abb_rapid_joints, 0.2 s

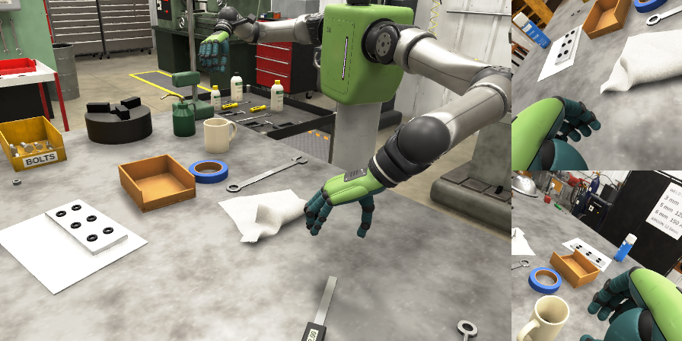R joints 71 63 -60 124 85 -49 20, 477 -119 1136, 8 37 -93, 70 64 32, 25, tips 15 27 124, 21 66 125, 4 67 126, -13 67 121, -28 70 110. L joints 4 83 -5 67 120 -69 -65, 449 639 990, 1 -4 -100, -82 57 -3, 66, tips 15 -6 124, 21 -87 125, 4 -87 125, -13 -88 121, -27 -88 109. Camera 799 1168 1398, -30 -85 -43, -94 33 1
T_ROB_R: MoveAbsJ [71.0,63.2,-60.1,124.4,84.9,-48.8,20.0], vmax, fine, tool0;
T_ROB_R: g_MoveTo 24.6;
T_ROB_R: Set_thumb [15.2,27.0,124.1];
T_ROB_R: Set_index [21.0,66.3,125.1];
T_ROB_R: Set_middle [4.1,66.9,125.6];
T_ROB_R: Set_ring [-12.5,67.0,121.5];
T_ROB_R: Set_little [-27.6,69.5,109.6];
T_ROB_L: MoveAbsJ [4.4,83.4,-4.8,66.5,119.7,-68.9,-65.1], vmax, fine, tool0;
T_ROB_L: g_MoveTo 66.0;
T_ROB_L: Set_thumb [14.6,-6.3,124.0];
T_ROB_L: Set_index [21.0,-87.2,125.2];
T_ROB_L: Set_middle [3.9,-87.5,125.1];
T_ROB_L: Set_ring [-12.7,-87.8,121.4];
T_ROB_L: Set_little [-27.0,-88.4,109.4];

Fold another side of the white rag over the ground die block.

T_ROB_R: Set_thumb [15.2,27.0,124.2];
T_ROB_R: Set_middle [4.0,66.7,126.4];
T_ROB_R: Set_ring [-12.5,66.9,121.3];
T_ROB_R: Set_little [-27.6,69.7,109.6];
T_ROB_L: MoveAbsJ [12.5,79.0,-9.0,67.1,114.2,-70.9,-62.9], vmax, fine, tool0;
T_ROB_L: g_MoveTo 66.1;
T_ROB_L: Set_thumb [14.7,-6.4,124.0];
T_ROB_L: Set_index [21.0,-87.4,125.2];
T_ROB_L: Set_middle [3.9,-87.7,125.1];
T_ROB_L: Set_ring [-12.6,-87.9,121.4];
T_ROB_L: Set_little [-27.9,-89.0,109.4];
